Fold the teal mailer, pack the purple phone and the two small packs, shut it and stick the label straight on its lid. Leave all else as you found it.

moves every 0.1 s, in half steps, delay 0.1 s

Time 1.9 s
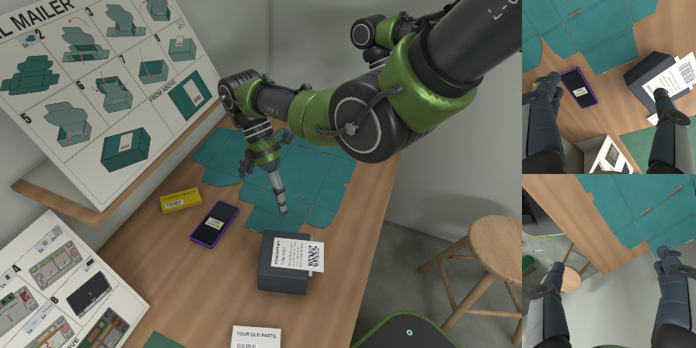C544 R577643449500600500441500581126t500425646i512574647m488574647e621556403 L501647387500600500559500419126t500575645i512426647m488426647e539559336

R502498498 L502498498
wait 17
R498498502502502502500t500501500i500499500m500499500 L500498502502498502500t500499500i500501500m500501500
R476494517509508509500t500509500i500491500m500491500 L489496523512486514500t500491500i500509500m500509500
R453488536516518518500t500512500i500488500m500488500 L480494544525472525500t500488500i500512500m500512500
R434474546517528524500t500511500i500489500m500489500 L486482545527454528500t500489500i500511500m500511500
R427462547515536526500t500510499i500490499m500490499 L500468534523442523500t500489500i500511500m500511500
R426452543511542526500t500511500i500489500m500489500 L511456524522436517500t500489500i500511500m500511500
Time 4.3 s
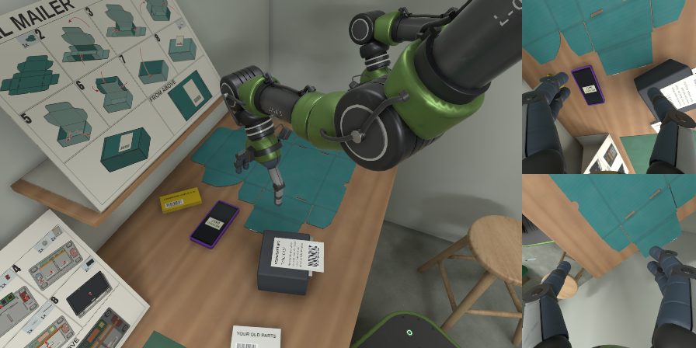C544 R571641454493600507448491585109t500436646i512562647m488562647e620555404 L498646392489599509568514428110t500564646i512437647m488437647e541561334

R426448543507544525500t500511500i500489500m500489500 L516450518522434515500t500489500i500511500m500511500
R428446543507542527500t500501500i500499500m500499500 L520446519523434511500t500493500i500504500m500504500
R430446544507542527500t500507500i500495500m500495500 L522442517525434507500t500494500i500504500m500504500
R432444546505542527500t500502500i500497500m500497500 L526440515526434501500t500498500
R432440546503542527500t500504500 L533436512527434497500t500497500i500504500m500504500
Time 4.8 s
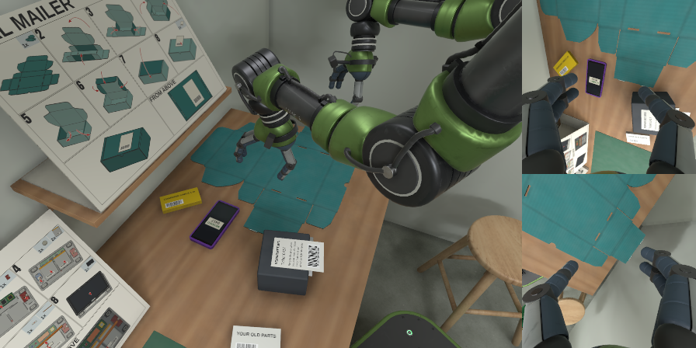C544 R555631464479596517478478595089t500446646i512552647m488552647e618553407 L500636398473595515590531470086t500551646i512448647m488448647e549566324

R434436544500542528500t500502500 L539432509527436493500t500496500
R436434542500542528500t500512500i500492500m500492500 L548426504526436487500t500486499i500510500m500510500
R438430541496542530500t500502500i500498500m500498500 L555422499527438481500t500498500i500502500m500502500
R441428539494542530500t500506500i500495500m500495500 L563418496525438477500t500502500
R443426539492542529500t500496500i500502500m500502500 L569414493526440471500
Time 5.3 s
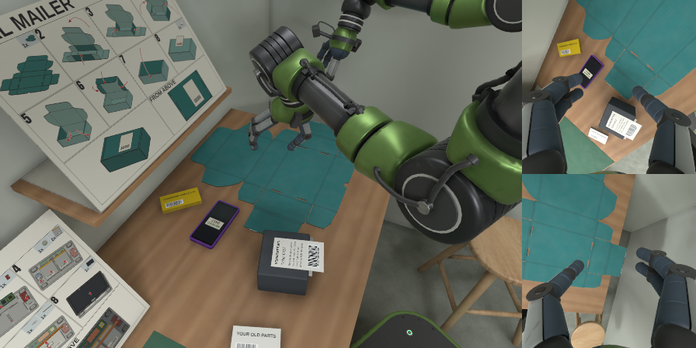C544 R540618474467591526513477596072t500456646i512545647m488545647e616550411 L508621400470593519594526520069t500542645i512456647m488456647e557569314

R445422537490542529500 L576410491524444467500
R445420535488540529500 L582406488525448461500
R447418534486540530500 L586404487523452459500
R450416532484538530500 L589402483522458456500
R454418528482536530500 L585406483520464456500
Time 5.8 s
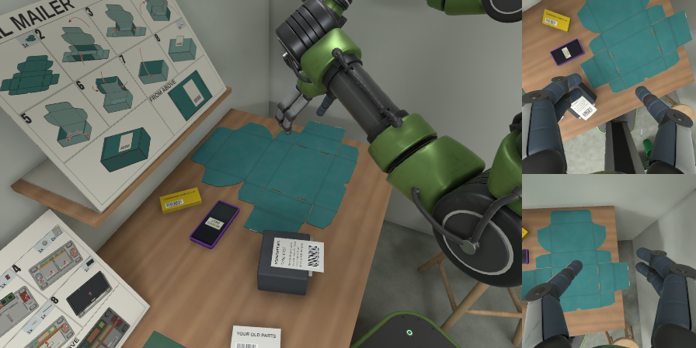C544 R528602482458585531544490589077t500452646i512547647m488547647e615547414 L524603398484595526581498559077t500547646i512454647m488454647e564571302

R469440520487526523500 L562434486514476468500
L534464490
hold
hold
hold
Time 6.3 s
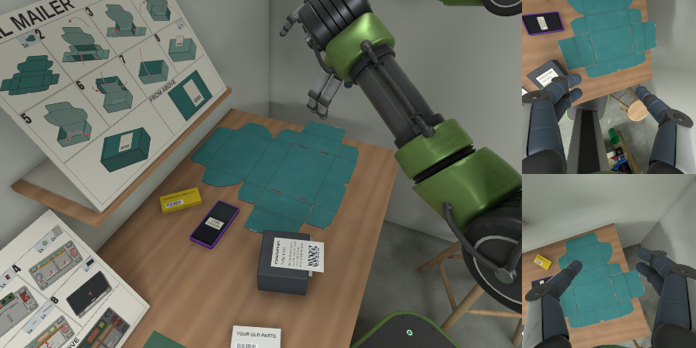C544 R521591486451582531559505580077t500452646i512547647m488547647e614545416 L536590396498594533567477570077t500547646i512454647m488454647e568570296

hold
L502500498
R502498496
R503496494
R503496494
hold
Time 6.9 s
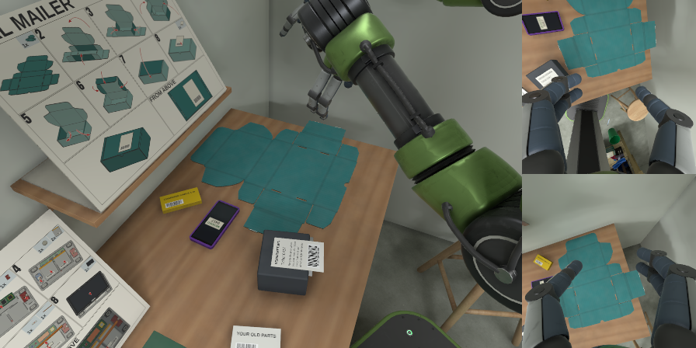C544 R521591486451581532559504580077t500452646i512547647m488547647e614546415 L536590396498594533567477570077t500547646i512454647m488454647e568570296

hold
hold
R502502498 L502502498
R502510498e498508504 L502510498e498512504
R502520498e498520504 L502522498e498524504
R502532498e498534504 L500532498e497538506
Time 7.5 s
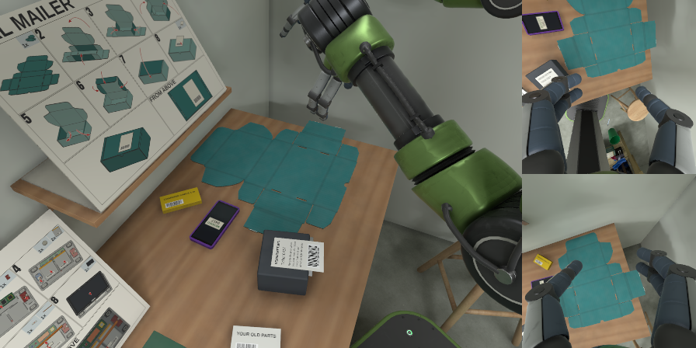C544 R521592486451581531559504580077t500452646i512547647m488547647e614546415 L536591396498594533567477570077t500547646i512454647m488454647e568571296

R502542498e498542504 L500542498e498546504
R502554498e498546504 L500552498e498550502
R502562498e498548504 L502564498e500552500
R502560498e498548504 L502560498e500552500
R500554498500500500500e498548504 L502556498e500552502
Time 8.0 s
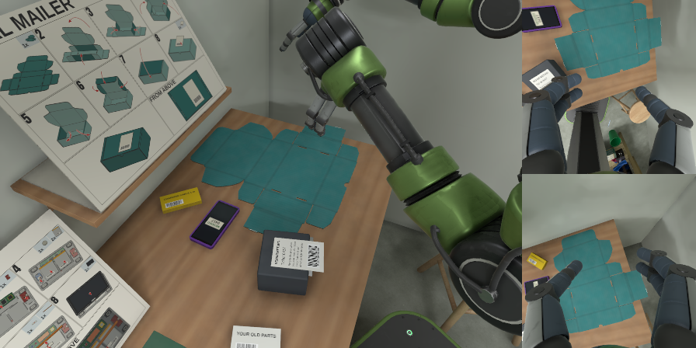C544 R522603486451582531559505580077t500452646i512547647m488547647e614555415 L536602396498594533567477570077t500547646i512454647m488454647e568580296

R500550498e498548504 L502550498e498554504
R500550498e498550504 L500552498e498554504
R502552498e498552502 L500552498e498554504
R502554498e498552502 L500554498e498554504
R502552498e498552502 L502552498e498554504
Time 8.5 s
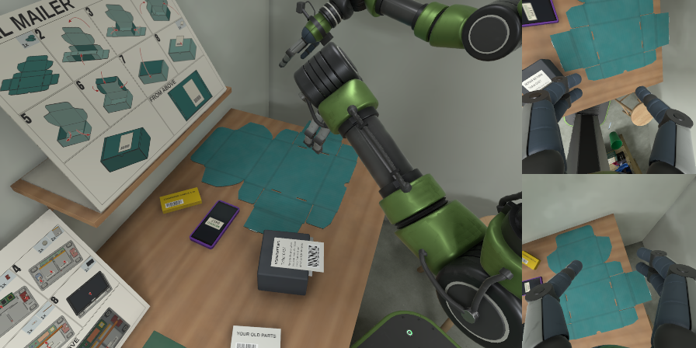C544 R521614486451582531559505580077t500452646i512547647m488547647e614566415 L536613396498594533567477570077t500547646i512454647m488454647e568591296

R502552498e498552502 L502554498e498554502
R502550498e498552502 L502552498e498554504
R502552498e498552502 L502554498e498554504
R500550498e498552502 L500552498e498554504
R500552498e498552502 L500554498e498554504
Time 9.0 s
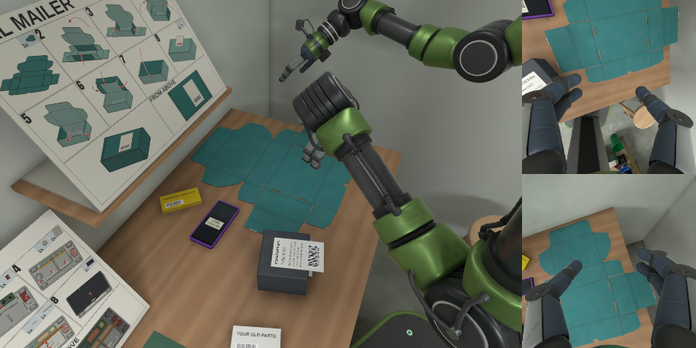C544 R522626486451582531559505580077t500452646i512547647m488547647e614577415 L536625396498594533567477570077t500547646i512454647m488454647e568602296

R500554498e498552502 L500554498e498554504
R502552498e498552502 L502552498e498554504
R502552498e498552502 L502552498e498554504
R502550498e498552502 L502552498e498554504
R502554498e498552502 L502554498e498554504
